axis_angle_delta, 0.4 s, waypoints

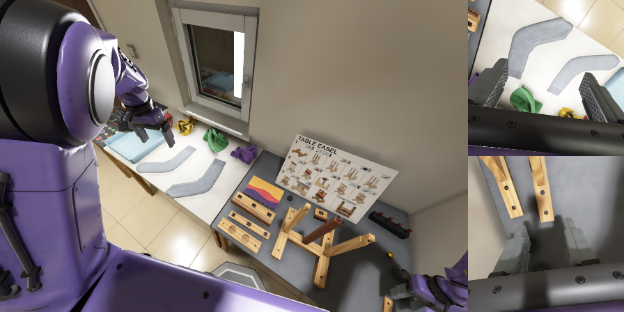R 227 -545 80, -19 8 -98, 37 93 0, 46. L 446 370 405, 0 0 -100, 0 100 0, 94. Base. Camera 125 18 788, 63 15 -77, 23 -97 0

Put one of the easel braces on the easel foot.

right position: -1.2 0.6 -6.3; rotation: -0.15 0.71 -0.69 0.7
left position: 0.0 0.0 0.0
base: 0.0 0.0 0.0
